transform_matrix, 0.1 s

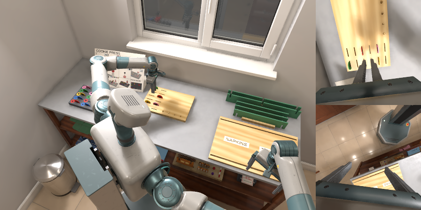R 470 -393 333, 0 0 -100, 0 100 0, 128. L 534 519 118, -1 0 -100, -85 -52 1, 17. Base. Camera -101 -451 1330, 36 53 -77, 80 -60 -4
right matrix: -1.000 0.000 -0.002 0.470 0.000 1.000 0.000 -0.393 0.002 0.000 -1.000 0.333; gripper: 0.128
left matrix: 0.522 -0.853 -0.010 0.534 -0.853 -0.522 0.002 0.519 -0.007 0.008 -1.000 0.118; gripper: 0.017
base: 0.000 0.000 0.000

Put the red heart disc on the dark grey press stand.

left matrix: 0.522 -0.853 0.001 0.571 -0.853 -0.522 0.004 0.504 -0.003 -0.003 -1.000 0.094
